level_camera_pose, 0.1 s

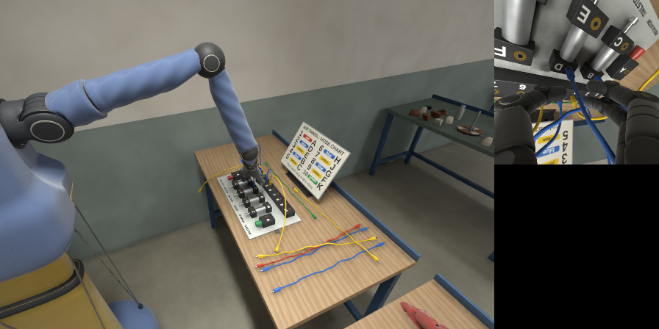R 19 896 1152, 8 84 53, -74 -30 60, 28, tips 0 -27 159, 15 25 160, -15 24 160. Base. Camera 1847, -1 57 82, 100 2 0
R505724538508584553426470560028t500500500i500500500m500500500 B500500500

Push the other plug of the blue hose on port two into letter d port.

R504718537508585553426469560029t500499500
